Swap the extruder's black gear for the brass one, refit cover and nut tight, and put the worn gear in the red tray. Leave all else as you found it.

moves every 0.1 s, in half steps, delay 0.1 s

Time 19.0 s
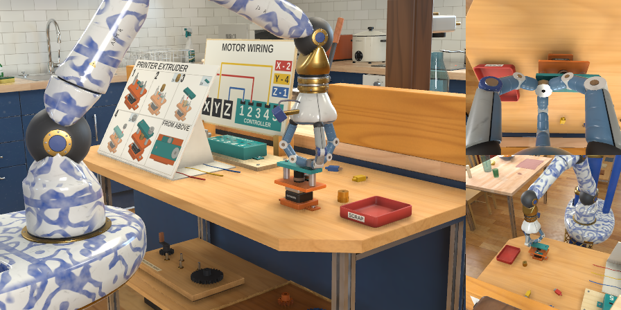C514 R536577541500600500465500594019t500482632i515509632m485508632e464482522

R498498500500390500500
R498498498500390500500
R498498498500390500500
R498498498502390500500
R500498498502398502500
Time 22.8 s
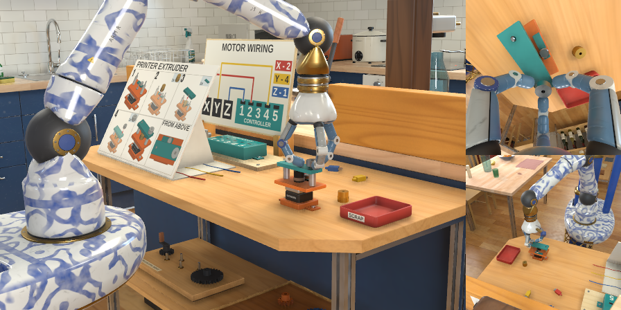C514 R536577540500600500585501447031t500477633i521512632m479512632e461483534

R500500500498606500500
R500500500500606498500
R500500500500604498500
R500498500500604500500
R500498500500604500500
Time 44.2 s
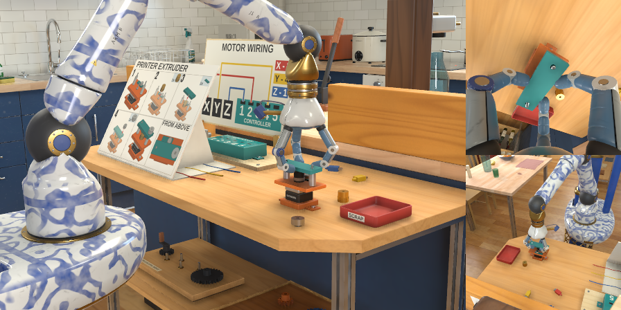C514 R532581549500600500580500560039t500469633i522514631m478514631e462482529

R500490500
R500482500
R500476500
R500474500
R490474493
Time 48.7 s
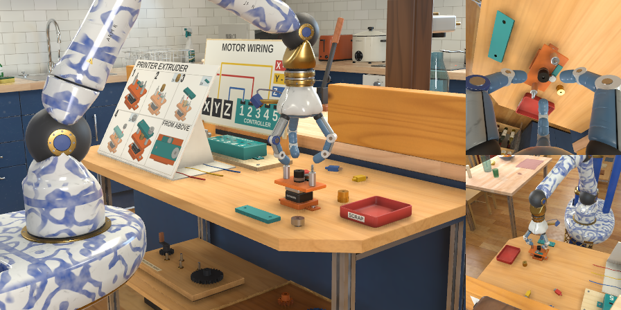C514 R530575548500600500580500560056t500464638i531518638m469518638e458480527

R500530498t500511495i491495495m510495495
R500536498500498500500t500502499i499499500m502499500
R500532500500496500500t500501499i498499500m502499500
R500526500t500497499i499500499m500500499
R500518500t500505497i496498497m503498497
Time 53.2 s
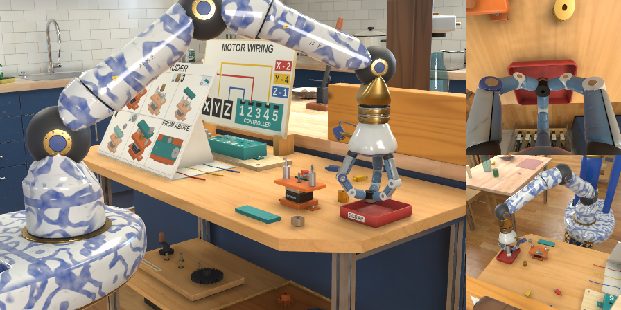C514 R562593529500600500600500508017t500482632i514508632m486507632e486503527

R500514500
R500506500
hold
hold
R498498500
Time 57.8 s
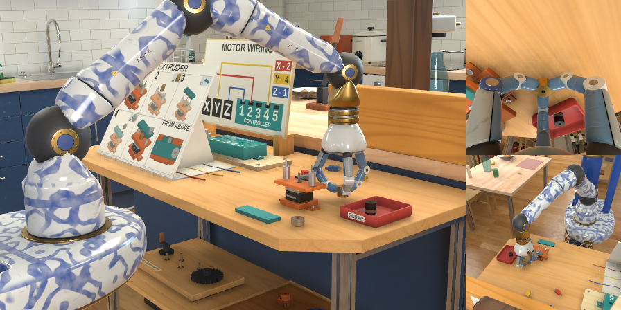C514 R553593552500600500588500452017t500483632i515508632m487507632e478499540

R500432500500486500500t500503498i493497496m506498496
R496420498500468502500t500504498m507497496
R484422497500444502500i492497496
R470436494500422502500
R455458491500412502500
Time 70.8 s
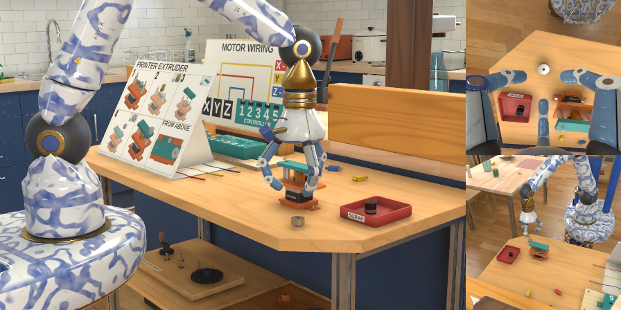C514 R527586516500600500467500594057t500464638i532519638m468518638e459479514

R498524500500500498500
hold
hold
R500512502t500502499i497498497m503498497
R498526502500498500500t500509495i492495495m507495495
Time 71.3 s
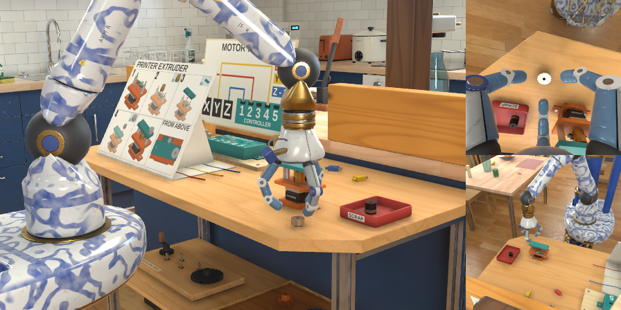C514 R527590516500600500466500594057t500464638i532519638m468518638e461480514

R498532500t500507497i499499500m501499500
R498528500500498500500t500502499i497498500m503498500
R500522500500498500500t500498499i498499498m502499498
R500516500500498500500t500504498i498499497m502499497
Rt500501498m501499497
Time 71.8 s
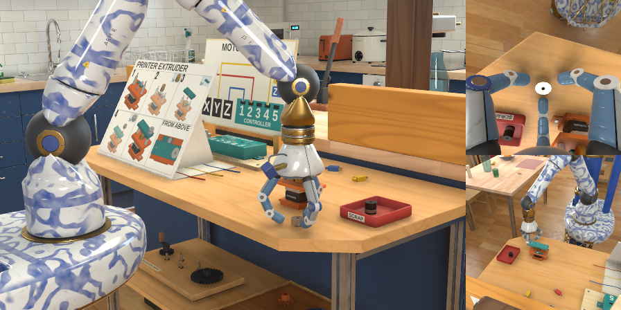C514 R526598516500600500464500593045t500469634i526515634m474515634e465482514

R500502500t500502499i497498499m504498499
hold
Rt500503500
Rt500504499i498499499m501500499
R500500500500502500500t500502500i498499500m501499500
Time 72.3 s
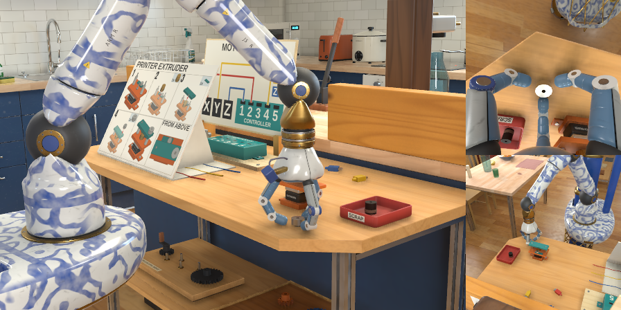C514 R526598516500600500464500593037t500473632i523513633m478513632e465482514

R500500500500504500500t500504500i496498500m504498500
R500500500500504500500
Rt500504500i496498500
Rt500503500i496498500m504498500
Rt500503500i496497500m504498500
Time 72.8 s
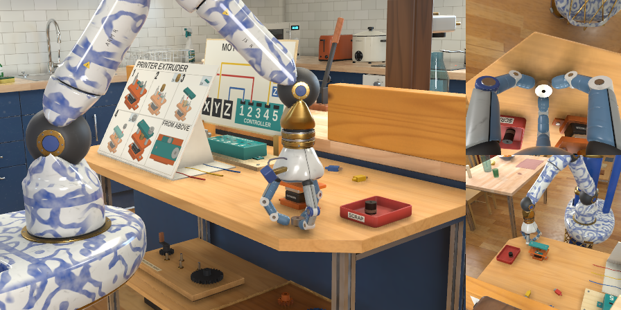C514 R526598516500600500466500594027t500478632i519511632m481511632e465482514

Rt500503500i496497500m504498500
Rt500504500i496497500m504498500
R500496500t500504500i500501500m499500500
R500490500t500500499i497499498m502498498
R500484500t500502497i494497495m505497496
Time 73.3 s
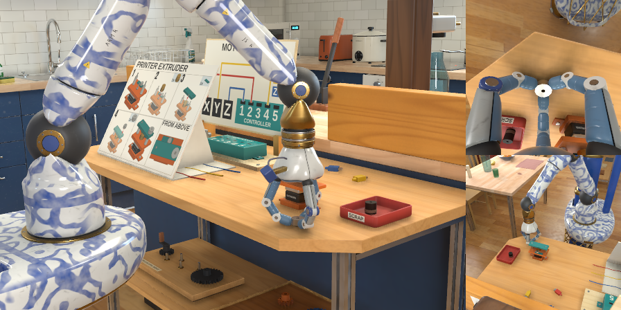C514 R526598516500600500466500594021t500482633i516510634m484510633e464482514

R500476500t500503497i491494494m509495495
R500462500i493495496m508497496
R500446500500496500500i493496496
R500424500500476500500m506498497
R500410504500452502500
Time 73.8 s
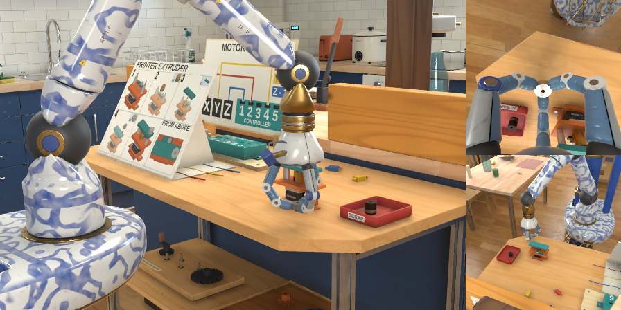C514 R526587516500600500463500593019t500481632i515508632m485508632e457478514

R507414517500428502500
R514428531500408502500
R520456552500402502500
R527482568502404500500
R530498579502414500500
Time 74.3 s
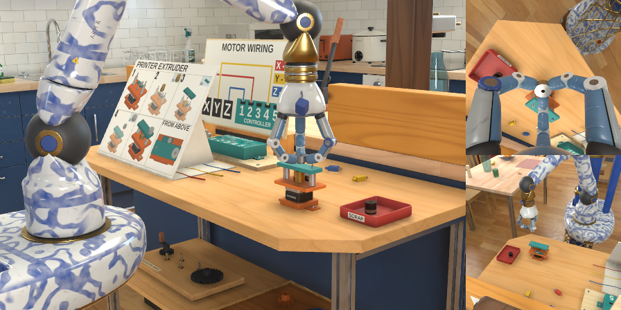C514 R529569525500600499409500541019t500481632i515508632m485508632e456477514

R530502577500428500500
R524506560500458500500
R515508539
R507506519
R502502506
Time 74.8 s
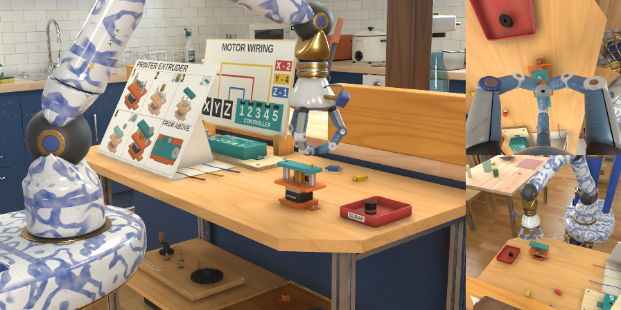C514 R536570540499600499400499499019t500481632i515508632m485508632e463481517

hold
hold
R500502500
R500506500
R498508500
R498510500
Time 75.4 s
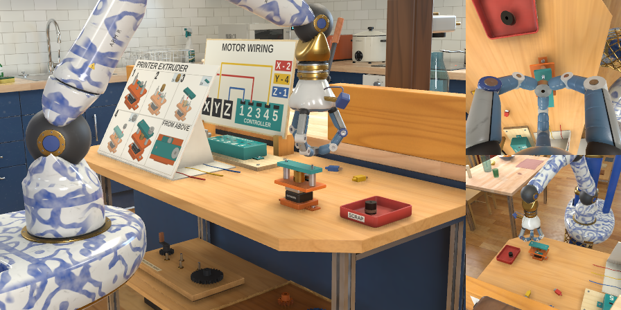C514 R536572541500600500400500499019t500481632i515508632m485508632e463481517

R500508500
R502508500
R500508500
R500510498
R500510498
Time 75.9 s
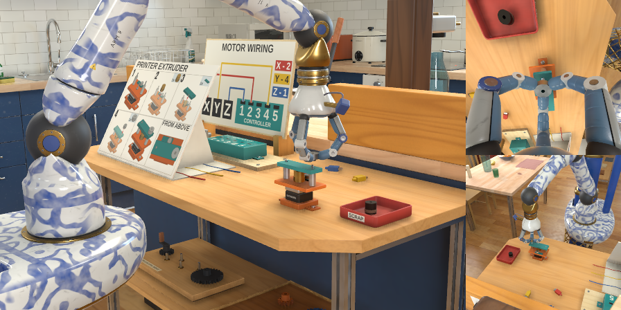C514 R535574541500600500400500500019t500481632i515508632m485508632e464482517

R500510500
R500508500
R500508500
R500506500
R500504500
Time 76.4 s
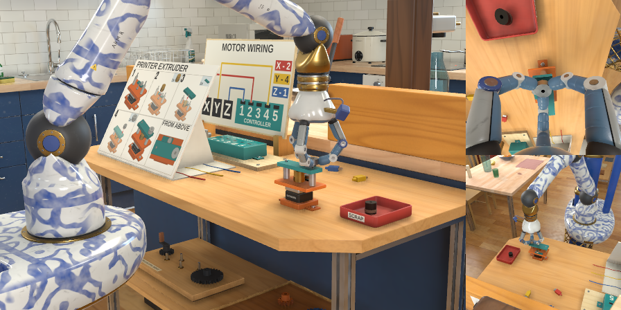C514 R536577541500600500400500500019t500481632i515508632m485508632e465482517

hold
hold
R500500500500544500500
R500500500500588500500
R500502500500606498500
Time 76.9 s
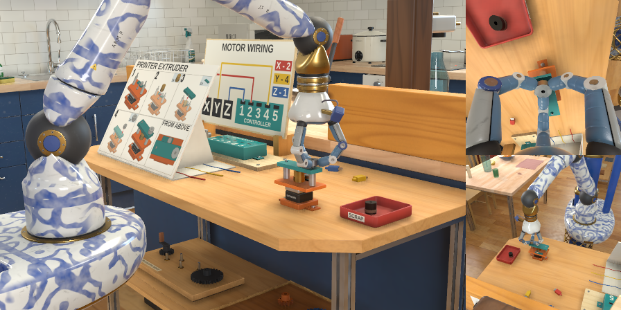C514 R536577541500600500405500531019t500481632i515508632m485508632e464482519

R500502500500606498500
R500500498500606500500
R500500498500608500500
R500502498498606500500
R500502498500606500500
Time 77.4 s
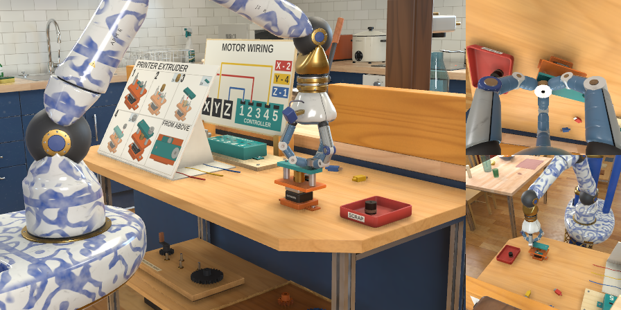C514 R536577541500600500475500597019t500481632i515508632m485509632e463482523

R500502498500606500500
R498500498500606500500
R498500498500606500500
R498502498500606500500
R498502498500606500500
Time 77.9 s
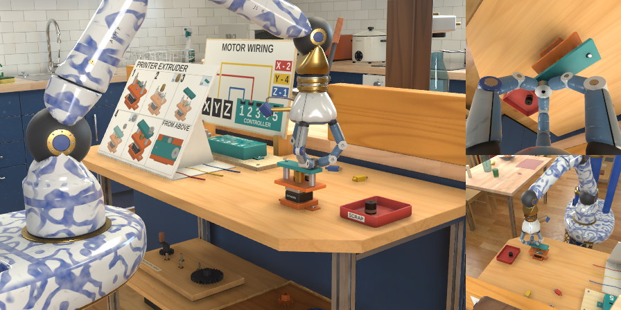C514 R536577540500600500568500573019t500482631i515508632m485509632e462482528

R498502500500608500500
R498502500500606500500
R498502500500606500500
R498502500500606500500
R498502500498606500500
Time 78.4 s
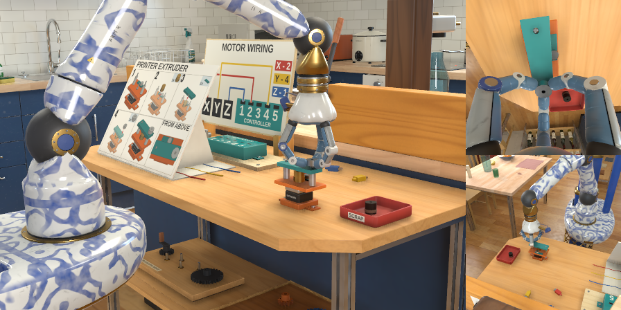C514 R536577540500600500598500482019t500482631i515508632m485509632e461483533

R498502500498606500500
R498502500500606500500
R498502500500606500500
R498502500500606500500
R500502500500606500500i492498496
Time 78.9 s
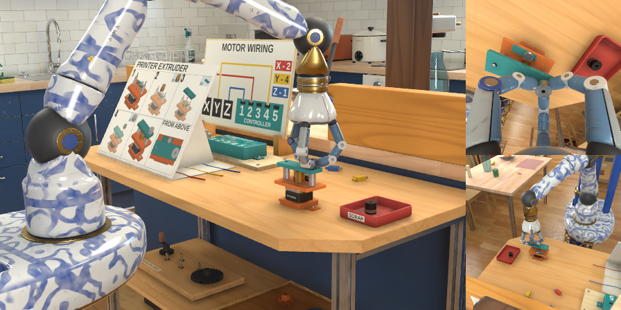C514 R535577540500600500537500407019t500482632i516508632m486509632e460484538

R500502500500606500500e496510532
R500502500498606500500
R500502502498606500500
R500502500500606498500
R500502500500606498500
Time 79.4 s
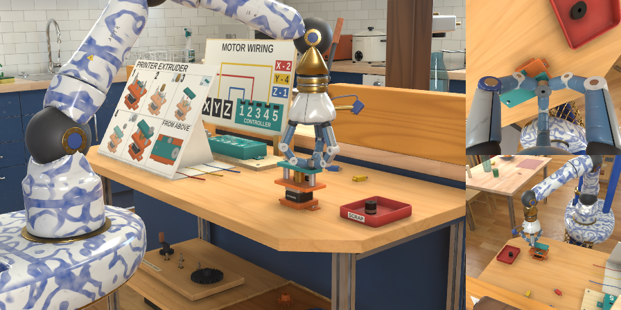C514 R535578540500600500441500419019t500481632i515508632m485508632e459487546

R500502500500606500500
R500502500500598502500
R500502500500560500500
R500500500500522500500
hold
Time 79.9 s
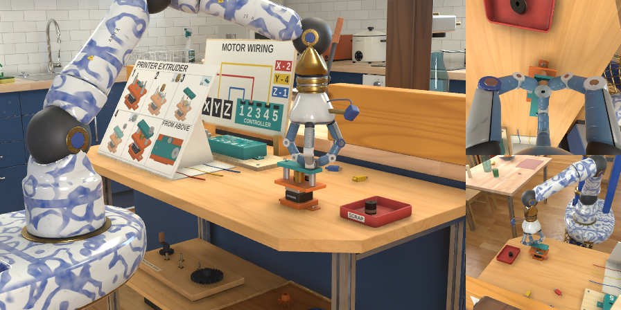C514 R535578540500600500404500474019t500481632i515508632m485508632e459489552

hold
R500500500500496500500i494498497m505498497
R500500500500492500500t500501499i498499499m502499499
R500500500500480500500t500499500i501500500m499500500
R500500500500464500500t500498500i501501500m499501500
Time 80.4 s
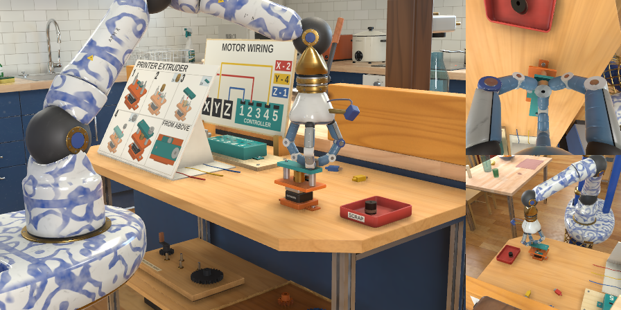C514 R535578540500600500406500466021t500481632i516509632m484508632e459489551

R500500498500436500500t500498500i502501500m499502500
R500500498500412500500t500497500i502501500m498502500
R500500500500400500500t500497500i503501500m497502500
R500500500500398500500i503501500
R500500500500396500500i502501500m497501500
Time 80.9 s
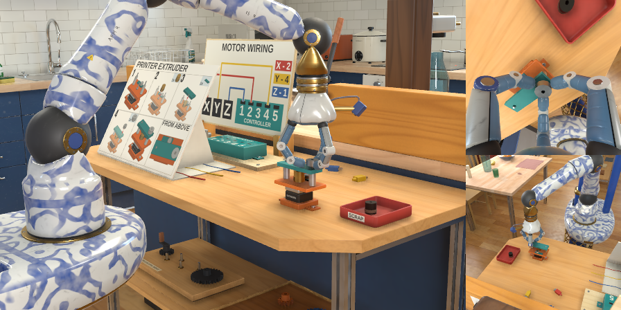C514 R535578540500600500458500409028t500477632i519511632m481511632e459486545

R500498500500396500500i502501500m498501500
R500498500500398500500t500499501
R500498500500398502500
R500500500500396502500
R500500500502398500500
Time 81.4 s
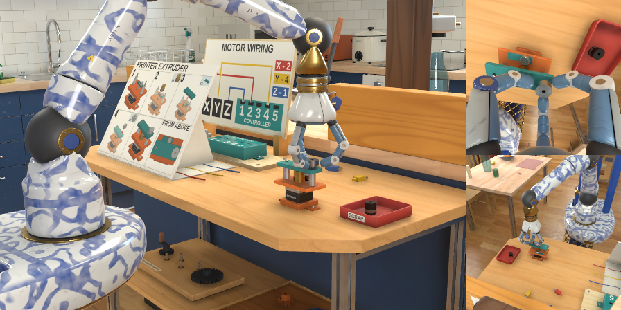C514 R535578540500600499552500415032t500476633i521512632m479512632e460484538

R500500500502398500500
R500500500500398500500
R500498500500396500500
R500498500500396502500
R500500500500396502500
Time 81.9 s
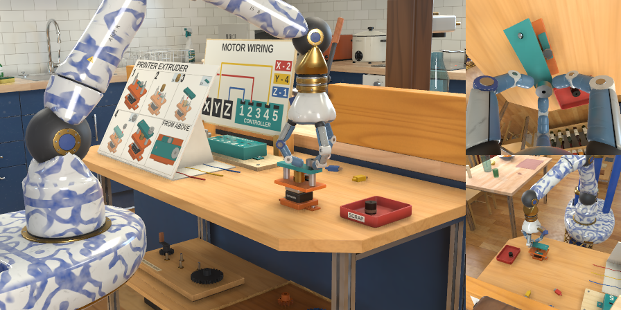C514 R535577540500600500600500495032t500476633i521512632m479512632e461482532

R500500500500398502500
R500500500502398500500
R500500500502396500500
R500500500500398500500
R500498500500398500500
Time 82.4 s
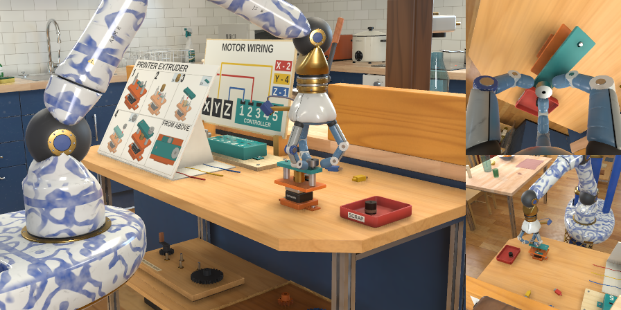C514 R535577540500600500560500580032t500476633i521512632m479512632e462482527

R500498500500398502500
R500498500500396502500
R500500500500396500500
R500500500500398500500
R500500500500398500500
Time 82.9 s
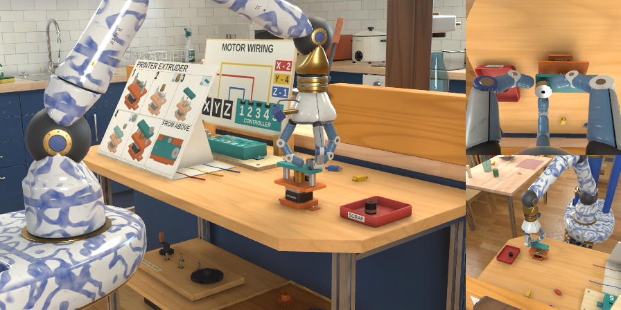C514 R535577540500600500467500594032t500476633i521512632m479512632e463482523

R500500500502396500500
R500498500502396500500
R500498500500396500500
R500500500500398500500
R500500500500406502500
